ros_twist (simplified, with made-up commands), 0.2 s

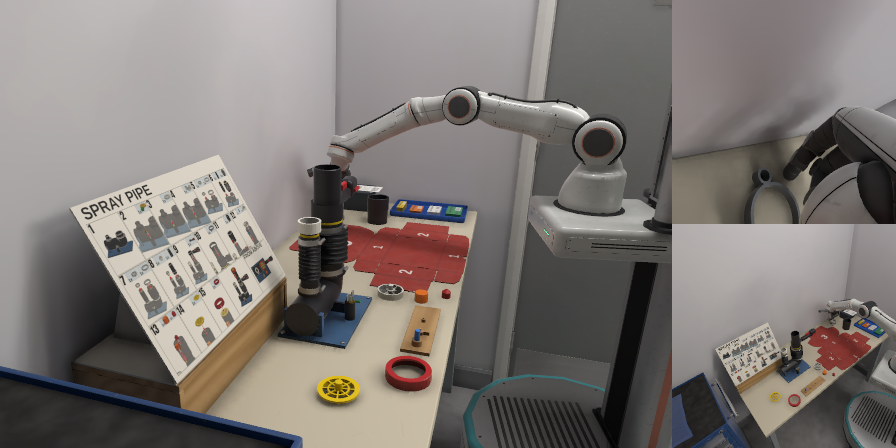R 782 -399 21, -15 -8 -99, 46 -89 0, 55, tips 21 14 177, 21 121 178, 9 61 100, -14 57 86, -31 57 78. Base. Camera 563 1388 586, 11 -94 -32, -99 -12 1

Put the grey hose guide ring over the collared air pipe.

twist: {linear: {x: 0.002, y: 0.000, z: 0.049}, angular: {x: 0.03, y: -0.05, z: -0.09}}
gripper: {position: 0.056}
thumb: {thumb_x: -0.001, thumb_y: 0.006, thumb_z: 0.000}
index: {index_x: 0.000, index_y: 0.000, index_z: 0.000}
middle: {middle_x: -0.003, middle_y: 0.003, middle_z: 0.008}
ring: {ring_x: 0.000, ring_y: -0.001, ring_z: 0.017}
little: {little_x: 0.000, little_y: -0.003, little_z: 0.013}
cmd_vel: {linear: {x: 0.000, y: 0.000}, angular: {z: 0.00}}
